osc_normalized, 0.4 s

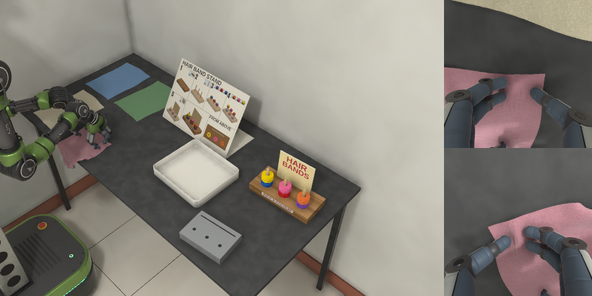R 459 -119 794, -3 1 -100, -100 9 3, 19, tips 0 -18 141, 12 18 144, -12 18 144. L 454 20 796, -3 0 -100, 100 6 -3, 33, tips 0 26 144, 12 -24 146, -12 -24 146. Base. Camera -278 -1570 2214, 53 50 -69, 69 -73 0

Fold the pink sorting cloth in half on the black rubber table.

[-0.004, 0.000, 0.003, 0.000, 0.000, 0.000, 0.76, 0.000, -0.039, 0.029, 0.000, 0.016, 0.013, 0.000, 0.019, 0.017, -0.004, 0.000, 0.002, 0.000, 0.000, 0.000, 0.85, 0.000, -0.120, -0.037, 0.000, 0.107, -0.026, 0.000, 0.107, -0.026, -0.002, 0.000, 0.000]
